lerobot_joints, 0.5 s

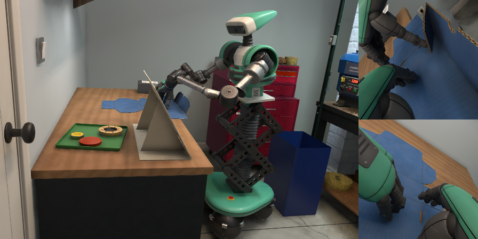R joints 47 31 -52 114 12 -89 67, 529 -75 885, 15 6 -99, 97 -18 13, 96, tips 15 -11 123, 21 104 125, 4 106 125, -13 107 122, -28 104 102. L joints 54 26 -47 87 72 -72 -49, 537 27 854, 15 -2 -99, -6 100 -3, 96, tips 15 13 122, 21 -106 124, 4 -106 125, -13 -107 122, -28 -104 102. Torso joints 238. Base. Camera 854 1798 1303, -22 -93 -28, -98 20 8
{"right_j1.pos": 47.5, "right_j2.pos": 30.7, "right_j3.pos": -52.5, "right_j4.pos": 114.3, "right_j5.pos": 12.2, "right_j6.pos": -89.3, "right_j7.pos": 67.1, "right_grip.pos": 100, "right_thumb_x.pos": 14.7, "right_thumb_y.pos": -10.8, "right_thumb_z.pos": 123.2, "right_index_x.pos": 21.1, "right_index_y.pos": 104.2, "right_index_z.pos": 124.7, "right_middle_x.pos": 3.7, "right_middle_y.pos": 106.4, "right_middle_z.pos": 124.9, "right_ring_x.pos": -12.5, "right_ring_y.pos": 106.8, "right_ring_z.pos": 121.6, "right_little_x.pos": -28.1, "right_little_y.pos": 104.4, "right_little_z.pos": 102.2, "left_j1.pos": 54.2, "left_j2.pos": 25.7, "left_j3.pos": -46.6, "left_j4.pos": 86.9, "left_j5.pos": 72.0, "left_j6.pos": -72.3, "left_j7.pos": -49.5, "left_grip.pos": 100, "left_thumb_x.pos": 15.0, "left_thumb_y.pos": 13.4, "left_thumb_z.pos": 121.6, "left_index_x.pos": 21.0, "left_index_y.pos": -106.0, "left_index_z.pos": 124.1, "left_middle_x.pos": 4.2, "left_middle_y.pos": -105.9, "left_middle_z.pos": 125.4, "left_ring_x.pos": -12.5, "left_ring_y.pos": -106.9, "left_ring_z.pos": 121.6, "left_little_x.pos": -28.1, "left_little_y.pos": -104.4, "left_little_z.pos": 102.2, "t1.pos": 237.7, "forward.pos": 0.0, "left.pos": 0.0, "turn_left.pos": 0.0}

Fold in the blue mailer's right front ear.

{"right_j1.pos": 51.5, "right_j2.pos": 26.9, "right_j3.pos": -51.3, "right_j4.pos": 112.4, "right_j5.pos": 14.1, "right_j6.pos": -97.0, "right_j7.pos": 64.7, "right_grip.pos": 100, "right_thumb_x.pos": 17.0, "right_thumb_y.pos": -12.8, "right_thumb_z.pos": 122.7, "right_index_x.pos": 21.2, "right_index_y.pos": 105.8, "right_index_z.pos": 124.5, "right_middle_x.pos": 3.7, "right_middle_y.pos": 106.0, "right_middle_z.pos": 125.0, "right_ring_x.pos": -12.6, "right_ring_y.pos": 106.7, "right_ring_z.pos": 121.6, "right_little_x.pos": -28.2, "right_little_y.pos": 104.3, "right_little_z.pos": 102.2, "left_j1.pos": 53.3, "left_j2.pos": 25.6, "left_j3.pos": -46.7, "left_j4.pos": 85.9, "left_j5.pos": 72.3, "left_j6.pos": -71.6, "left_j7.pos": -50.4, "left_grip.pos": 94, "left_thumb_x.pos": 18.8, "left_thumb_y.pos": 8.7, "left_thumb_z.pos": 122.6, "left_index_x.pos": 21.1, "left_index_y.pos": -105.7, "left_index_z.pos": 124.2, "left_middle_x.pos": 4.2, "left_middle_y.pos": -100.9, "left_middle_z.pos": 126.4, "left_ring_x.pos": -12.5, "left_ring_y.pos": -106.9, "left_ring_z.pos": 121.5, "left_little_x.pos": -28.1, "left_little_y.pos": -104.4, "left_little_z.pos": 102.2, "t1.pos": 237.2, "forward.pos": -0.1, "left.pos": 0.0, "turn_left.pos": 0.0}
